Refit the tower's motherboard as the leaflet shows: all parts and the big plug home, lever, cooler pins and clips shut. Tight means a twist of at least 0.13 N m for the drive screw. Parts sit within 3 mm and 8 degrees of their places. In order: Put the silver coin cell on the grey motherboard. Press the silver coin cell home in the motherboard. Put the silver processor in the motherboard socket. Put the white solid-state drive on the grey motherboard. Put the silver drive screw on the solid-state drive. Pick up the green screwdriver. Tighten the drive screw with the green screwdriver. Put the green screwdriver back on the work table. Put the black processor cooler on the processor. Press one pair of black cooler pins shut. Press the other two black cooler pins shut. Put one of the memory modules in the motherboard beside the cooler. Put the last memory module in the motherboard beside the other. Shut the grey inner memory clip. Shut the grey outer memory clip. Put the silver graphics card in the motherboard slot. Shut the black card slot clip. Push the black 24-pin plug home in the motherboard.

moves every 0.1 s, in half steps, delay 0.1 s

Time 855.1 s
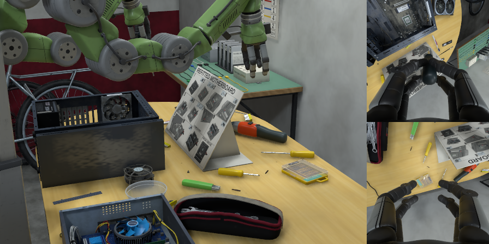C520 R554595632514598516489486598044t519470647i518530646m482530647r482470647e489572584 L463588708516590541504458590001t520509644i518493645m482494645r482512645e405581647

L439554545477428496500e497498529
Re502500502 L440558541479428498500e494492525
L441562537482428499500
L447562532484428501500
L450560527488428502500
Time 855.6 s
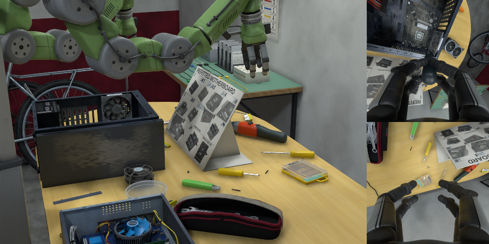C520 R554595632514598516489486598044t519470647i518530646m482530647r482470647e489572584 L447603720495597525442477578001t520509644i518493645m482494645r482512645e404580654

L456552518494426501500
L463544507498426500500
L469534495506426499500
L477526486512428500500
L484522478514432500500
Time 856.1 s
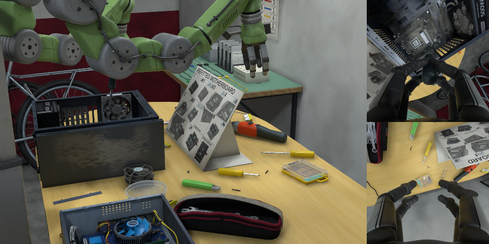C520 R554596632514598516489486598044t519470647i518530646m482530647r482470647e489572584 L436617724483598511406481530001t520509644i518493645m482494645r482512645e403584659

L492520477516440497500
L496524487514458498500
L497524494508478499500
L498516498504492497500
hold
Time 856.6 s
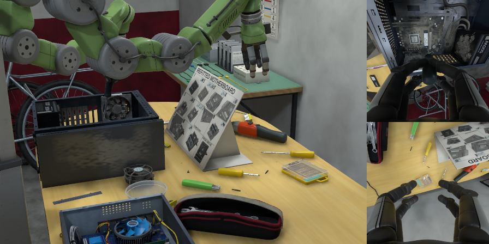C520 R554595632514598516489486598044t519470647i518530646m482530647r482470647e490572584 L433624721479597514405482476001t520509644i518493645m482494645r482512645e402591655

L498498498500500500500
hold
hold
hold
hold
hold
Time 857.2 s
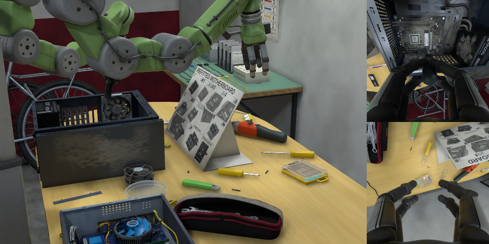C520 R554595632514598516489486598044t519470647i518530646m482530647r482470647e489572584 L433625721479597514405483474001t520509644i518493645m482494645r482512645e401592655

L498516500
L497534505502498500500e500520500
L497538505e497514496
L496534503
L498526500
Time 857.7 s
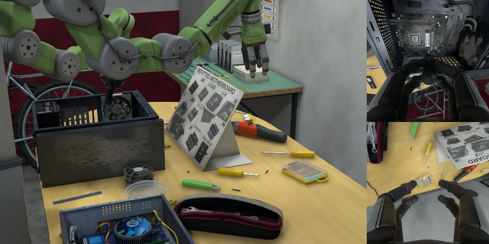C520 R554596632514598516489486598044t519470647i518530646m482530647r482470647e490572584 L433631722479597514405483473001t520509644i518493645m482494645r482512645e401595655

L498518500
L498508498
L498502498
hold
hold
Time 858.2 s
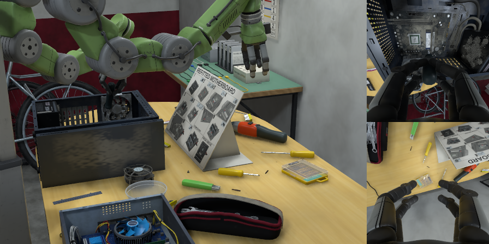C520 R554595632514598516489486598044t519470647i518530646m482530647r482470647e490572584 L432636722479597514405483473001t520509644i518493645m482494645r482512645e400598654

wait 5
L500508498500502500500
L497518496
L497518496498502500500
L498510498
L500506498
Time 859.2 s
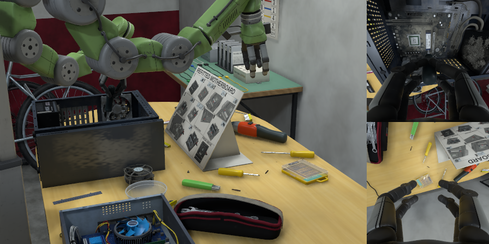C520 R554596632514598516489486598044t519470647i518530646m482530647r482470647e490572584 L432639722479597514405483474001t520509644i518493645m482494645r482512645e400599654

L500504498
hold
hold
hold
hold
hold
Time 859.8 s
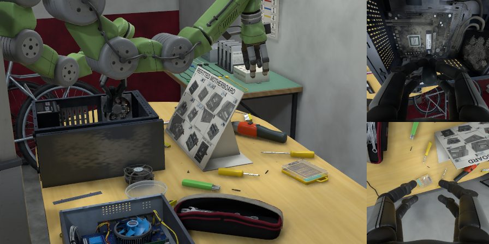C520 R554596632514598516489486598044t519470647i518530646m482530647r482470647e490572584 L433640722479597514405483475001t520509644i518493645m482494645r482512645e400599654

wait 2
L496502499
L496500499502502498500
hold
L498500500
L502500502
L502502502500496500500
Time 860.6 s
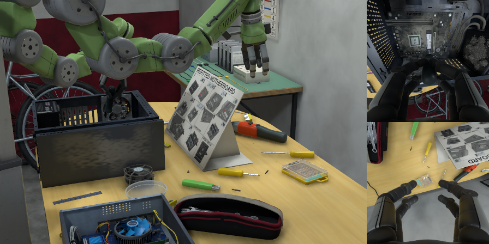C520 R554595632514598516489486598044t519470647i518530646m482530647r482470647e490572584 L432640722480597515404484475000t520509644i518493645m482494645r482512645e400600654

L500500500504484497500
L498500498507474495500
L498500498506482497500
L498500498502496500500
L500500498498514500500
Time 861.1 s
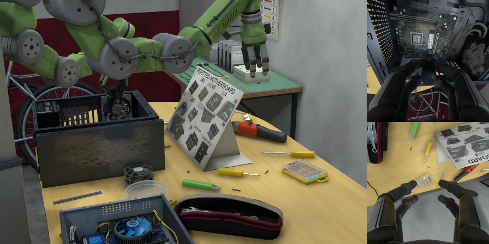C520 R554595632514598516489486598044t519470647i518530646m482530647r482470647e490572584 L433640723479597515408486463000t520509644i518493645m482494645r482512645e400600654

L500500498494528501500
L498500498492534503500
L498500498492534503500
L498500498494522503500
L495502497498504500500
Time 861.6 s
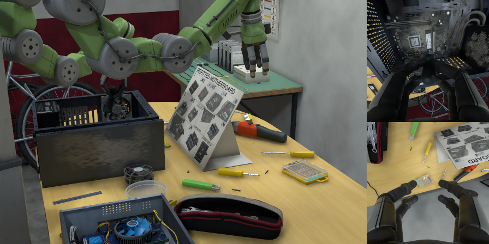C520 R554595632514598516489486598044t519470647i518530646m482530647r482470647e490572584 L433640723480597515403482486000t520509644i518493645m482494645r482512645e400599654

L493502497504486497500
L493502497507474495500
L495502497506480497500
hold
hold
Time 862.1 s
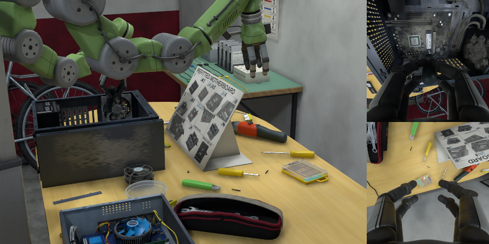C520 R554595631514598516489486598044t519470647i518530646m482530647r482470647e490572584 L432640722480597515404484476000t520509644i518493645m482494645r482512645e400600653

L496502501500498498500
hold
hold
L498504498
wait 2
L498502498
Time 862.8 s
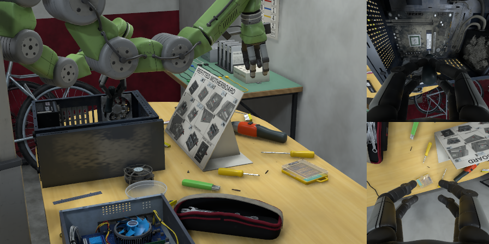C520 R554595631514598516489486598044t519470647i518530646m482530647r482470647e490572584 L432640722480597515404484475000t520509644i518493645m482494645r482512645e400600653

L500500498
hold
L502500500
L504500497
L504500497502496498500
L502500498504484497500
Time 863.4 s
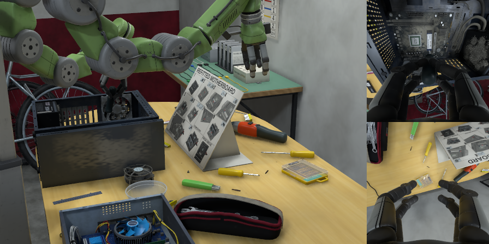C520 R554595632514598516489486598044t519470647i518530646m482530647r482470647e490572584 L433640722480597515405484475000t520509644i518493645m482494645r482512645e400600654

L500500498505474495500
L498498498503482495500
L498498498
L500500498496514501500
L500500498494528503500
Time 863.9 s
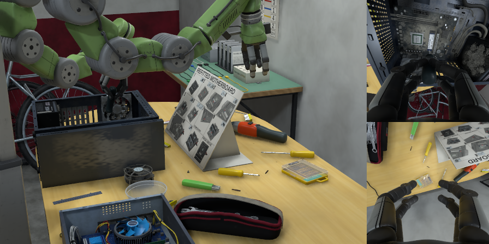C520 R554595632514598516489486598044t519470647i518530646m482530647r482470647e490572584 L433640722480597515408487464000t520509644i518493645m482494645r482512645e400601654

L500500498492534503500
L498498498492534503500
L498496498494520501500
L496498499498504498500
L496498499504486497500
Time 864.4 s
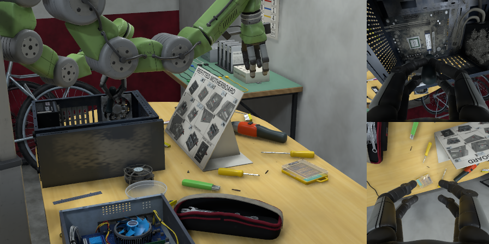C520 R554595632514598515489486598044t519470647i518530646m482530647r482470647e490572584 L433640722480597514402482488000t520509644i518492645m482494645r482512645e400600654

L493500497506474497500
L495500497504482497500
L498500498502494498500
hold
hold
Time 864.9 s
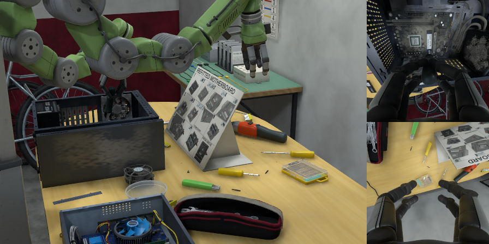C520 R554595632514598516489486598044t519470647i518530646m482530647r482470647e490572584 L432640722481597515404485475001t520509644i518493645m482494645r482512645e400601653

hold
L485498507495500493500
L474496515489500484500
L467496518488498480500
L465498518488502480500
L467500518486524480500
